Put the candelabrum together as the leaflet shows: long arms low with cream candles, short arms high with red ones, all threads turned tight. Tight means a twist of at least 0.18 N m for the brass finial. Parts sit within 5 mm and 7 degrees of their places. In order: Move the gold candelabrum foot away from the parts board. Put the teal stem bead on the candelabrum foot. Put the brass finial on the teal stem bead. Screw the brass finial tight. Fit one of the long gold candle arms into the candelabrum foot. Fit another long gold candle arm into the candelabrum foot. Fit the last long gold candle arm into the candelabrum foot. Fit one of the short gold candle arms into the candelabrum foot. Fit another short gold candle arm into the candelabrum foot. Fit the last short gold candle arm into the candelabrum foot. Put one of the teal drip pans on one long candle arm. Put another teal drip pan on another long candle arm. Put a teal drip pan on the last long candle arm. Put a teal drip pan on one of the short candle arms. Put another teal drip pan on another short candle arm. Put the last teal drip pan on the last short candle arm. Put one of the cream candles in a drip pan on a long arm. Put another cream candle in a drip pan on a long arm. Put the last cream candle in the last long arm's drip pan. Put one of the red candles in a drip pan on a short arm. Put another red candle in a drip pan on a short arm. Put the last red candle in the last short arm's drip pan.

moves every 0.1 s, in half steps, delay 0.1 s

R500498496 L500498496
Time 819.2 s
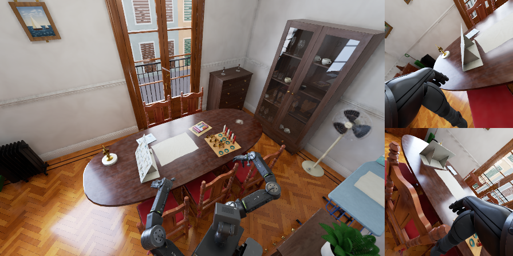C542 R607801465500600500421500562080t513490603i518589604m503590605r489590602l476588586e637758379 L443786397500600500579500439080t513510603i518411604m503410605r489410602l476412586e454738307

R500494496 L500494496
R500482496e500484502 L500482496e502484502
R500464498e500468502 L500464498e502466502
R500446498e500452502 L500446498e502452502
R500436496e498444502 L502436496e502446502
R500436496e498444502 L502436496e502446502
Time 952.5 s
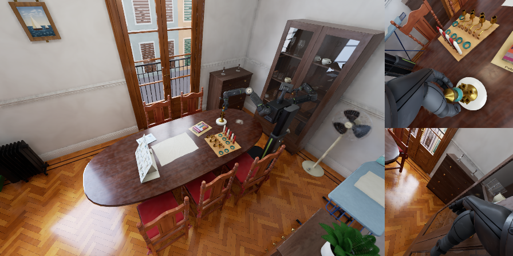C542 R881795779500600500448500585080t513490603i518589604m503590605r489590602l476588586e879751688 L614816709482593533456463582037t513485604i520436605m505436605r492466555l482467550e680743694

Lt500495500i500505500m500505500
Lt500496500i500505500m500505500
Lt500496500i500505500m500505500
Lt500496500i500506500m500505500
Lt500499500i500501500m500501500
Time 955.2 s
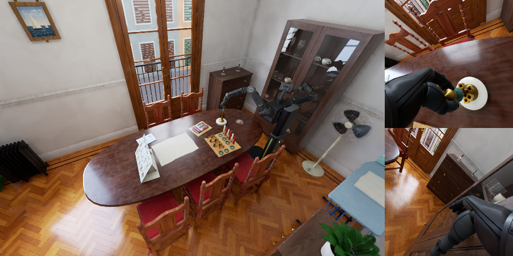C542 R881795779500600500448500585080t513490603i518589604m503590605r489590602l476588586e879752688 L614816710528593475572463442021t513479605i520445605m505444606r492464547l482465543e679733685

L504500500500640498500m500507497e480524507
L504500498500640498500e482528511
L504500498500640498500e482532511
L506500496500640498500
L506500494498640498500
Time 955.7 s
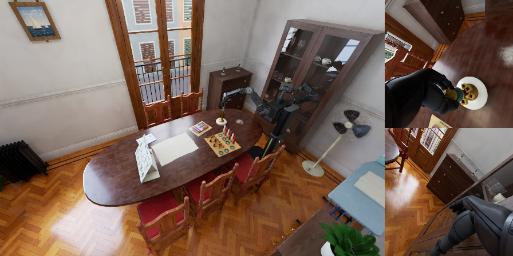C542 R881795779500600500448500585080t513490603i518589604m503590605r489590602l476588586e879751688 L614816710494593463489462408021t514479605i520445605m505445605r492464547l482465543e675738686

L504500494498636498500t498484495
L502500492498628498500
L502500492498614498500e490518506
L502500494498598498500e496514508
L500500494496576500500
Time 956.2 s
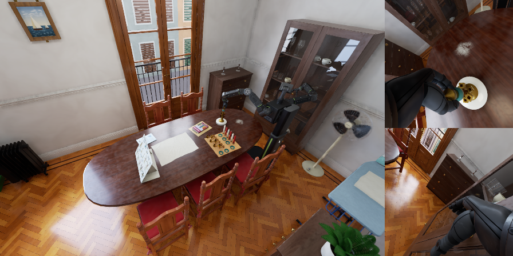C542 R881795779500600500448500585080t513490603i518589604m503590605r489590602l476588586e879751688 L614816709467593483419463454021t514478604i520445605m505444605r492464547l482465543e672741685

L500500496498556500500
L500500496498534500500
L500500496498518500500
Lt497485496m500508497
hold
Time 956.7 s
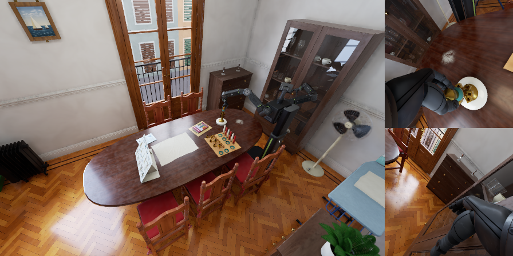C542 R881795779500600500448500585080t513490603i518589604m503590605r489590602l476588586e879751688 L614816709463593494409463483021t513478604i520445605m505444605r492464547l482465543e671741686

hold
Lt499489497i499505499m500506498
Lt500496499i500502499m500502499
Lt501500500i500499500m500499500
Lt501501500i500498500
Lt500502500i500498500m500498500
Lt500502500i500497500m500497500
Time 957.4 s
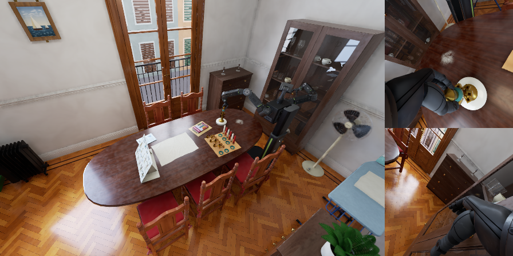C542 R881795779500600500448500585080t513490603i518589604m503590605r489590602l476588586e879751688 L614817709463593493409462483025t513480605i520443605m505443605r492464547l482465543e672741686

Lt500505500i500494500m500494500r500500501l500501501
Lt500505500i500494500m500494500r500501504
Lr500501503l500501503
Lr500501506
L498500498500498500500l501501505
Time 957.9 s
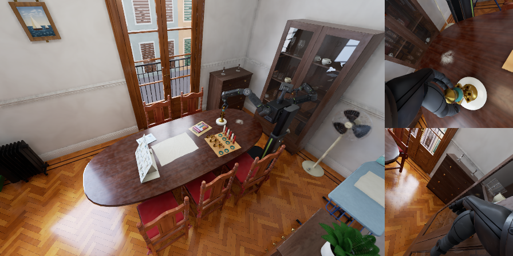C542 R881795779500600500448500585080t513490603i518589604m503590605r489590602l476588586e879751688 L614817709463593493409462483036t512486605i520436605m505436605r492466551l482466545e672741686

L498500498500488500500
L498500498500474500500r500500502l500501503
L500500500500452500500
L500500500502432500500l500500501e504496500
L498498502502408502500
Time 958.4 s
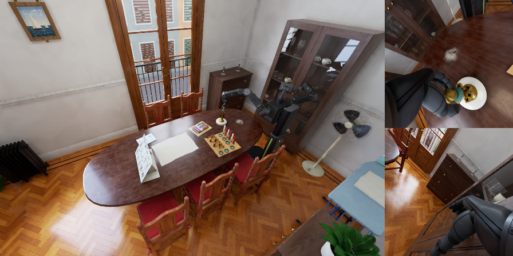C542 R881795779500600500448500585080t513490603i518589604m503590605r489590602l476588586e879751688 L614817709465593484415462462037t512486605i520436605m505436605r492466555l482468549e672741687

L496498502502390502500e512492504
L496498502500376500500
L494500500502368500500
L494500500502364500500e529496521
L492500498502362502500
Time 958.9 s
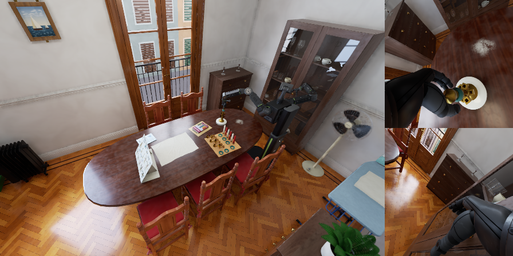C542 R881795779500600500448500585080t513490603i518589604m503590605r489590602l476588586e879751688 L614817710490592463476462411037t512486605i520436605m505436605r492466556l482467550e676740689

L492498498502360502500e532490515
L492498496502360502500e524480503
L494498494502360500500e518472491
L494498492502360500500e518476493
L496500494502360502500e520482499
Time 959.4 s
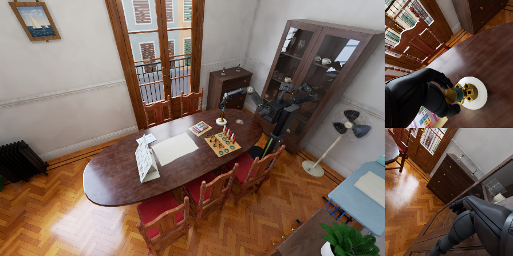C542 R881795779500600500448500585080t513490603i518589604m503590605r489590602l476588586e879751688 L614817709526593472564462433037t512486605i520436605m505436605r492466556l482467550e681737690

L496498494502360502500e522492507
L498498494500360502500e522498513
L498498492500360502500e518506515
L500500492500360502500e512508514
L500502490502360502500e504508510
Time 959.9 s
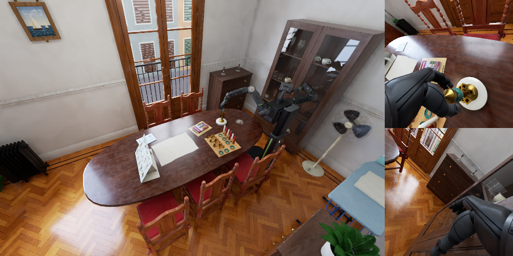C542 R881795779500600500448500585080t513490603i518589604m503590605r489590602l476588586e879751688 L614816709536593507591463520037t512486605i520436605m505436605r492466556l482467550e685736692

L502500490502360502500e492506502
L502500492500358502500e484506493
L504500492500358500500e476508489
L504498494500360500500e476514495
L504498494500366500500e480520501
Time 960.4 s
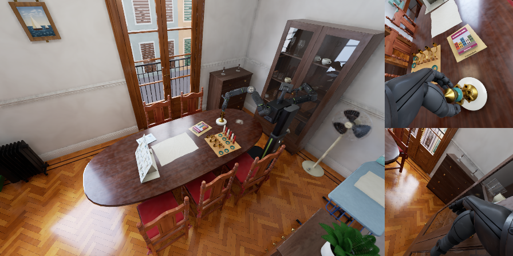C542 R881795779500600500448500585080t513490603i518589604m503590605r489590602l476588586e879751688 L614817709512593535530463588037t512486605i520436605m505436605r492466556l482467550e682737691

L504500496500376500500
L504500496500394500500e488526510
L504500498500414500500
L504500498500436500500
L502500498500456500500
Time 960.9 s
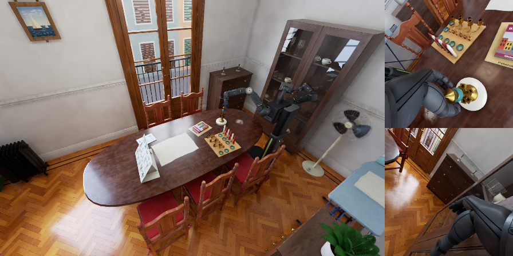C542 R881795779500600500448500585080t513490603i518589604m503590605r489590602l476588586e879751688 L614816709484593533462463585037t512486605i520436605m505436605r492466556l482467550e680742693

L500500498502476500500
hold
L498500498500496500500
Lt500497500i499503500m500502500
Lt500495500i499505500m500505500
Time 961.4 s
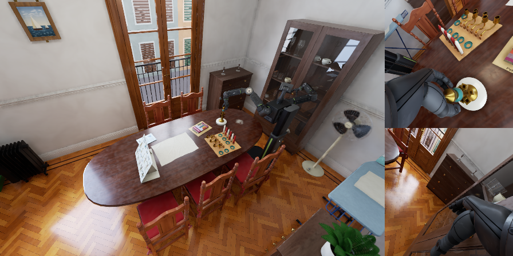C542 R881795779500600500448500585080t513490603i518589604m503590605r489590602l476588586e879751688 L614817709481593531453463580036t513485605i520437605m505436605r492466556l482467550e679743694

Lt500495500i500505500
Lt500495500i500505500m500505500
Lt500495500i500505500m500505500
L500498496t500496500i500505500m500505500
Lt500500499i500506500m500505500
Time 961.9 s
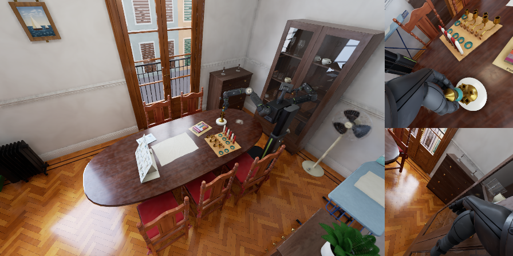C542 R881795779500600500448500585080t513490603i518589604m503590605r489590602l476588586e879751688 L614816709481593531453463580023t513480605i520445606m505444606r492466556l482467550e679744694

Lt500495499i500502499m500501499
Lt501489497i499504498m500503498r500500498l500500499
Lt502483496i499505498m500505498l501500498
L500500496502502500500i499506498m500506498r500500497
L500498496502512500500i499507498m500507497l501500498e500492496
L500500496502526500500t501485496r500500498l500500498
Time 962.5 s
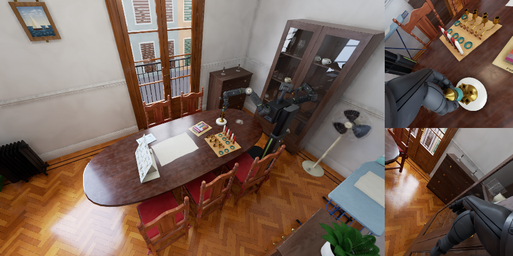C542 R881795779500600500448500585080t513490603i518589604m503590605r489590602l476588586e879751688 L614817709481593532455463581021t513478604i520446605m506444605r492466553l483467548e680743694

L498498496500548500500r500500498l500500498
L496498496500568500500e508484492
L494498496500590500500r500500498l500500498
L494498496500608500500e507468480
L494500498500624500500r499500498l500499498
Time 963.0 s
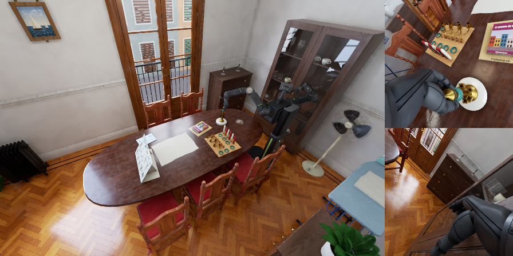C542 R881795779500600500448500585080t513490603i518589604m503590605r489590602l476588586e879752688 L614817709500593537500463593021t513478604i520446605m505444605r492466550l482467545e681739692

L492500498500632500500
L494500500500636500500
L494498502500638500500t500485496r500499499l500499499e510480492
L496498502500640500500e510486494
L496500504500640500500e504490494
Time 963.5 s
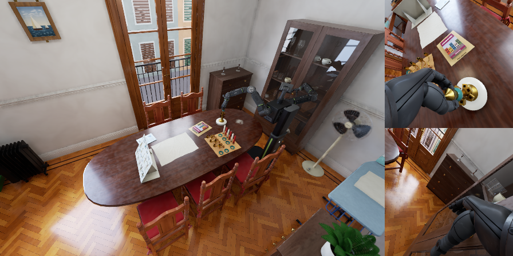C542 R881795779500600500448500585080t513490603i518589604m503590605r489590602l476588586e879751688 L614817709531593520578463551020t513478604i520446605m505444604r492465548l482466543e683734689

L498500504500640500500e496490488
L498500504500640500500m500507498r500499499l500499500e487492484
L500500504500640500500e481494481
L500500504500640500500e477498481
L502500502500640500500e476504485
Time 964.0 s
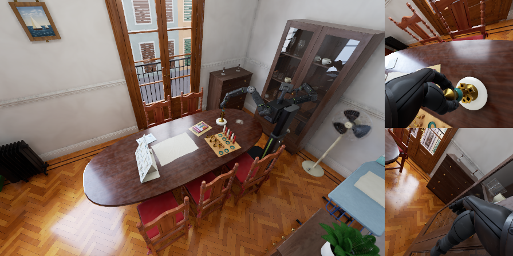C542 R881795779500600500448500585080t513490603i518589604m503590605r489590602l476588586e879751689 L614817709533593483584463461020t513478604i520446605m505444605r492464547l482465543e680733686

L504500502500640498500e478514495
L504500502498640498500e480522505
L504500500498640498500e482526507
L506500500500640498500e482528509
L506500498500640498500
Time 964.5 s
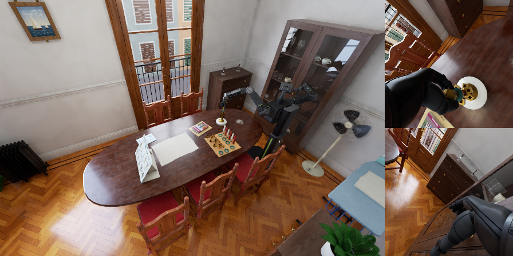C542 R881795779500600500448500585080t513490603i518589604m503590605r489590602l476588586e879751688 L614817709503592462511462408021t513478605i520446605m506444605r492464547l482465543e676736686

L506500496500640498500
L506500494498640498500
L504500494498632498500e484520499
L504500494498622500500
L504500494498606500500
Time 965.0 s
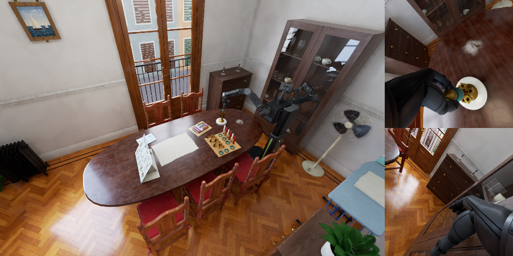C542 R881795779500600500448500585080t513490603i518589604m503590605r489590602l476588586e879751688 L614817709471593476429462440021t514479605i520446605m506444605r492464547l482465543e672740685

L502500494498588500500t498485495i499505498
L502500494498564500500
L500500496498544500500
L500498496498526500500
hold
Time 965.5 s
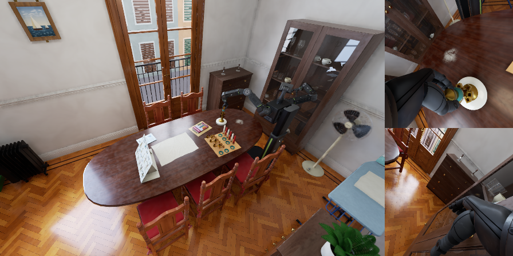C542 R881795779500600500448500585080t513490603i518589604m503590605r489590602l476588586e879751688 L614817709463593492410462478021t515478604i520446604m505444605r492464547l482465543e671741686

hold
Lt496485496i499506499
hold
hold
Lt498492498i500503499m500503499
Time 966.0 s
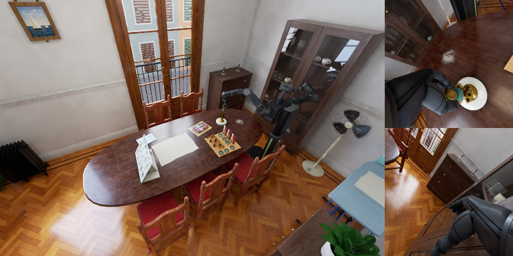C542 R881795779500600500448500585080t513490603i518589604m503590605r489590602l476588586e879751688 L614817709463593492409463480021t514478604i520445605m505444605r492464547l482465543e671741686

Lt501500500i500500499m500501500
Lt500501500i500499500m500499500
Lt500501500i500498500m500498500
Lt500502500i500498500m500497500
Lt500502500i500497500m500497500
Lt499507499i500493500m500493500r500500501l500502502
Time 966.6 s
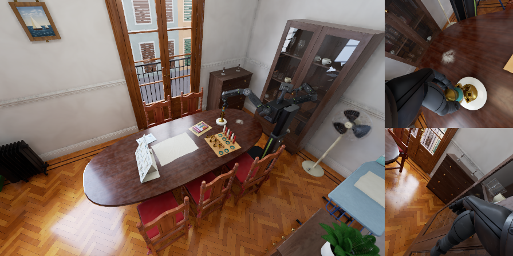C542 R881795779500600500448500585080t513490603i518589604m503590605r489590602l476588586e879751688 L614817709463593492410462480027t515482605i520442605m505441605r492464547l482465543e672741686

Lt499506500i500493501r500502505l500501502
Lt498504500m500495500l501502505
Li500497500r500501503l500500503
L500500498500494500500r500500502l500500502
L500500498500482500500r500500502l500500501
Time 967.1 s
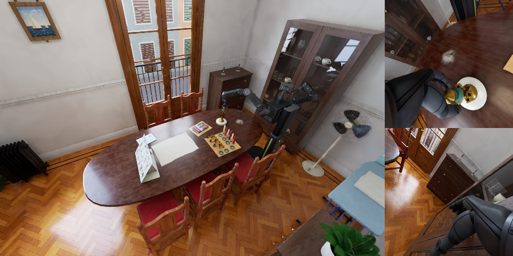C542 R881795779500600500448500585080t513490603i518589604m503590605r489590602l476588586e879751688 L614817709463593491410462480040t513487604i520435605m505435605r492466552l482466547e672741686

L500498498500464500500l500500501
L498498500500444500500r500500502l500500501
L498496500500422502500l500500501e506496502
L496496502502402502500
L496494502502386502500r500500501l501501502
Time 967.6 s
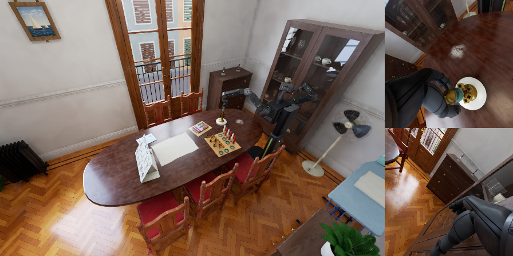C542 R881795779500600500448500585080t513490603i518589604m503590605r489590602l476588586e879752688 L614816709470592476427461443040t513487604i520434605m505435605r492466555l481467549e673741687

L496494502502376500500e522492513
L494494500502370500500
L492492500502366502500
L492492498502366502500e535494521
L492492496502366502500e528482507
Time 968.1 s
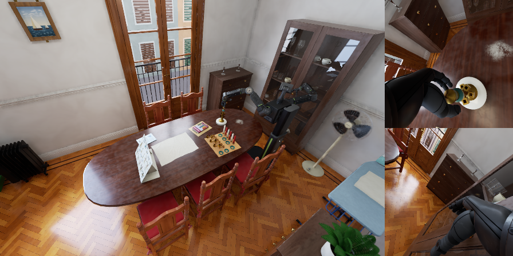C542 R881795779500600500448500585080t513490603i518589604m503590605r489590602l476588586e879751688 L614815710501592462504462408040t513487604i520434605m505435605r492466556l482467550e679740691

L494494494502366502500e520470491
L494494494502366502500e518468487
L496494494504366504500e520472491
L496492494506370506500e526476497
L498492494509380518500e542476505
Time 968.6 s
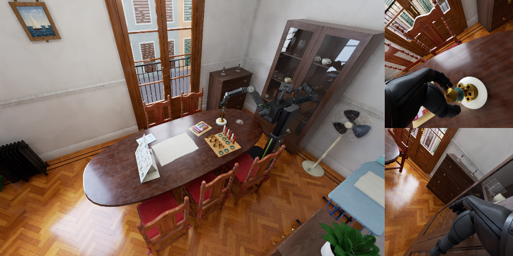C542 R881795779500600500448500585080t513490603i518589604m503590605r489590602l476588586e879751688 L614814709530593480579464451040t513487604i520434605m505435605r492466556l482467550e683734689

L502494494511394536500e563480518
L504496494508410548500e583494537
L506498496504426550500e588518553
L506498498503442542500
L504500500499460530500e560538548
